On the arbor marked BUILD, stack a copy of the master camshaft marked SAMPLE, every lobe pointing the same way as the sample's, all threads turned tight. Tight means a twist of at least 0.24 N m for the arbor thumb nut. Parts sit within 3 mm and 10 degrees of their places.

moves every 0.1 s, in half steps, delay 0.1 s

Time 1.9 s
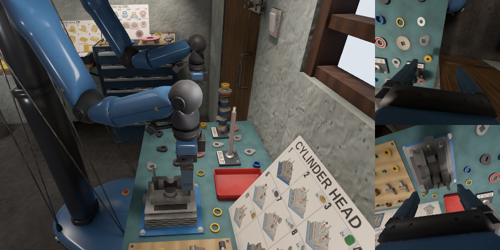C532 R499614365500600500500500600094e429577398 L510614481500600500500500600094e437574507

hold
R500484500498500494500 L500496500497492499500
R502462499494500485500 L502490499493482494500
R504442505493510477500 L502484499489468489500
R506432515497524471500 L502478499486454486500
R506442528506538472500 L503472497482446486500
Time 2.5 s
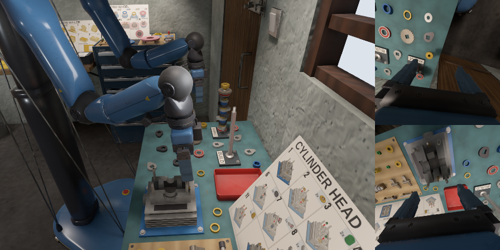C532 R500604366513599496506503600094e427578399 L510611481506600495482506598094e435575508

R504460537517550476500 L503472497476442488500
R503474542525554482500 L506472498474440489500
R505476541528556483500 L506470498472442489500
R503476542530556484500 L505470496469444493500
R501476542533554485500 L506470498467444493500
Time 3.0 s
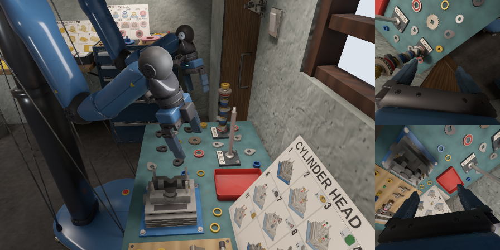C532 R501594376532595502551481584094e421581403 L512603480524595480436531570094e427579512

R501476542535554486500 L506470498466444494500
R504474543536554488500 L503468497463446497500
R504474543537552490500 L504468499461448500500
R501474542539552489500 L506468498460448501500
R501474542541550490500 L505468496456450502500
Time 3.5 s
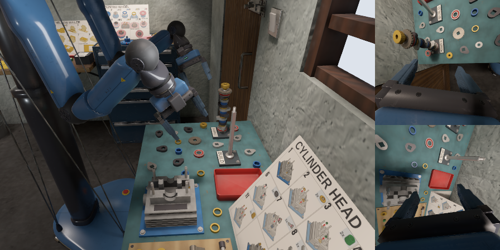C532 R502588388547587513579452538094e415582406 L513595479541584465414548515094e420581516

R503474542544548492500 L504470499454452503500
R501474542545548493500 L504468499455454505500
R501472542545546495500 L504466499454456507500
R503472542547544495500 L504466499450458509500
R503474542550544496500 L504468499448460510500
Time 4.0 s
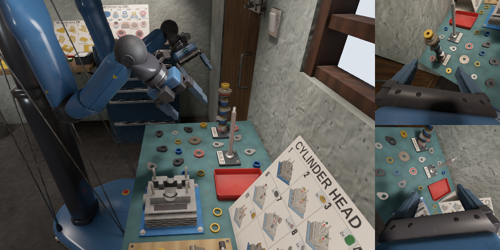C532 R503580400561576522579443478094e408584409 L514586479556569453418537456094e413583519

R501474542551542498500 L504468499450464509500
R501472542551540498500 L504470499454468507500
R501472542553538499500 L501476497462476508500
R501472540556536500500 L500484500474486506500
R500474539554532501500 L500492500486492503500
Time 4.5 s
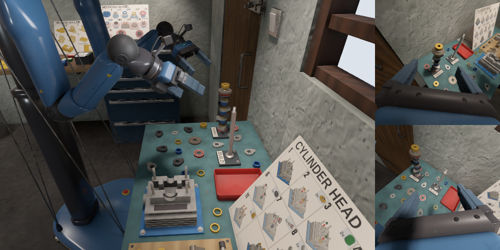C532 R503573411572562530559467427094e400585413 L515578478565552445434505425094e406584520

R501476536550528502500 L500496500494496500500
R501480530539522502500
R501486519526514501500 L500500500498500501500
R500494511515508501500
R500498504
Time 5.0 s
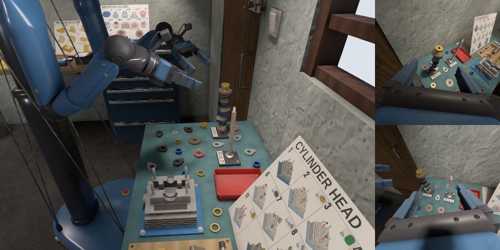C532 R503568419579551535542498409094e395585414 L515577478566550444436500423094e405584520

R501498502502502499500
R500498500502500499500
hold
hold
hold
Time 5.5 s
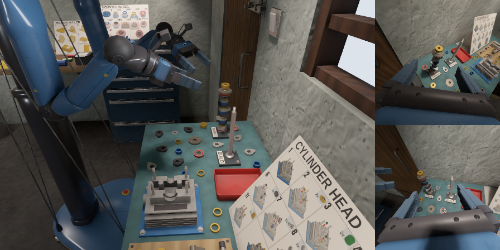C532 R503567420579550536541500409094e394585415 L515577478566550444436500423094e405584520

E503500
E521500
E548500
E572500
E578500
E561500
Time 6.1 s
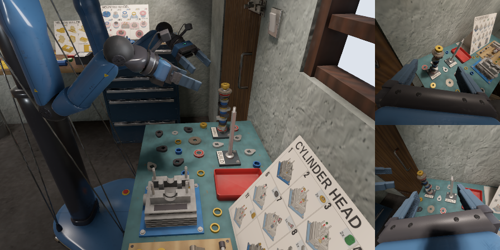C532 R503567420579550536541500409094e394585415 L515577478566550444436500423094e405584520

hold
hold
hold
hold
hold
hold
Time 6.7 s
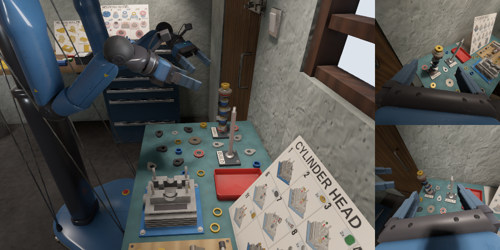C532 R503567420579550536541500409094e394585415 L515577478566550444436500423094e405584520

L498502498
L482516492504508502500
L462532482508516504500
L442552472510524506500
L424568462512532508500
L412578458512538510500
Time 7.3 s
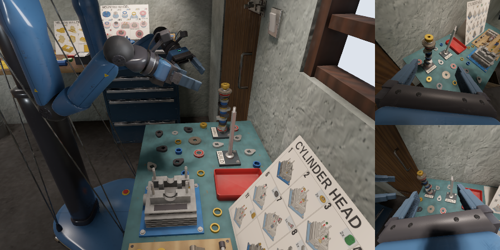C532 R503567420579550536541500409094e394585415 L505586473556556439426502433094e401585521

L410580456510542508500
L414576458508542506500
L422570464506538506500
L438552472502528506500
L458534482500520504500
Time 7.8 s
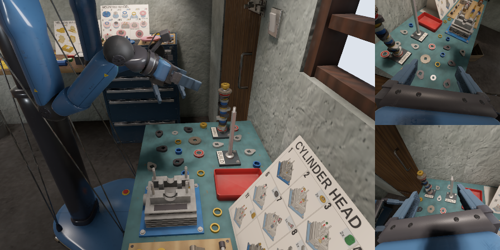C532 R503567420579550536541500409094e394585414 L483607463528564429407501464094e390584523

L478518490
hold
hold
hold
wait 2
B504495500
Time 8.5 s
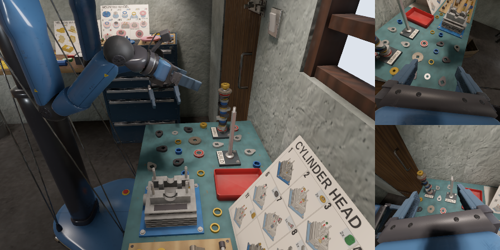C532 R503567420579550536541500409094e394585415 L479610461523564427405500470094e389584524

B512486500
B520477500
B526469500
B531463500
B535459500
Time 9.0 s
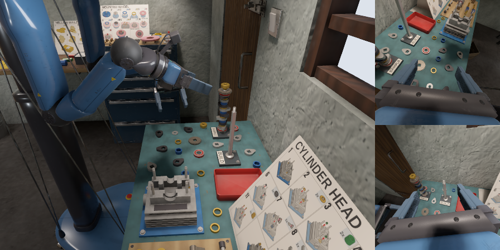C532 R512567409579550535541499409094e401585405 L488610450523564427405500470094e396584515

B536458500
B535459500
B532463500
B527469500
B520476500
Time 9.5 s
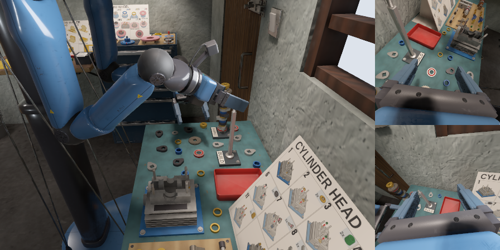C532 R532568386579550536541500409094e420585383 L507610427523564427405500470094e415584492

B512485500
hold
hold
R492494510
hold
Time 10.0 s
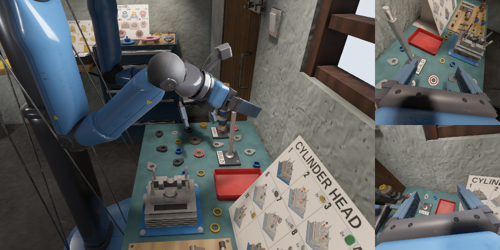C532 R536567381579550536541500409094e426585376 L511610422523564427405500470094e421584485

hold
hold
hold
hold
hold
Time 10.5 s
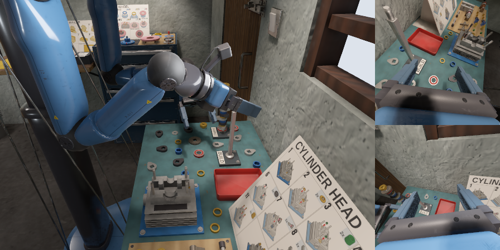C532 R536568381579550536541500409094e426585376 L511610422523564427405500470094e421584485

hold
hold
R502512498e500512500 L502512498e500512500
R502528498e500528500 L502528498e500528500
R500542500e498540500 L500540500e500540500
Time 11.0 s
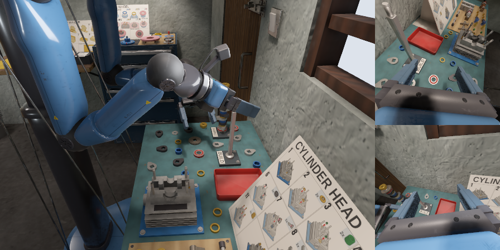C532 R536569381579550536541500409094e426585376 L511612422523564427405500470094e421585485

R500548500e494542502 L500548500e498542500
R500550500e494540502 L498550500e498540500
R498542500e496540500 L498544500e498540500
R498536500e500540500 L500538500e500540500
R500528500e508540498 L500528500e502540500
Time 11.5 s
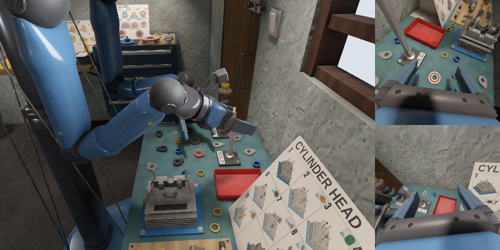C532 R536582381579550536541500409094e425596377 L511625422523564427405500470094e421596486

Re510526498 Le502526500
hold
hold
hold
hold
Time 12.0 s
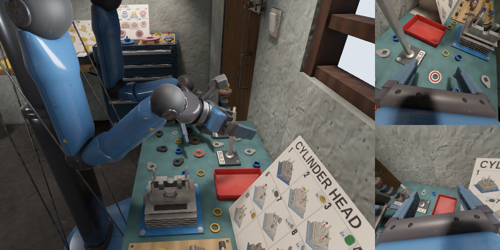C532 R536584381579550536541500409094e426602376 L511627422523564427405500470094e421602485

L496518500500500500466
L494534500
L494534500
L498526502
L500516502
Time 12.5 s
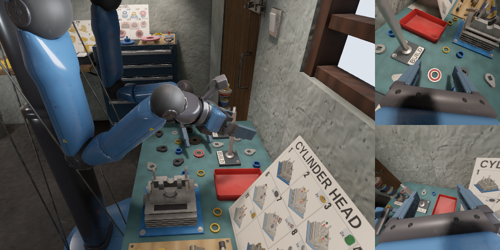C532 R536585381579550536541500409094e426602376 L510633422523564427405500470071e420601486

L500508500
hold
hold
hold
L500516500
L502532498500502500500
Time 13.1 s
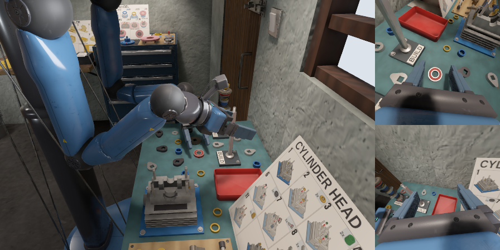C532 R536585381579550536541500409094e426602376 L510635422523564427405500470060e419601486

L502538498
L502532500
L500518500
hold
hold
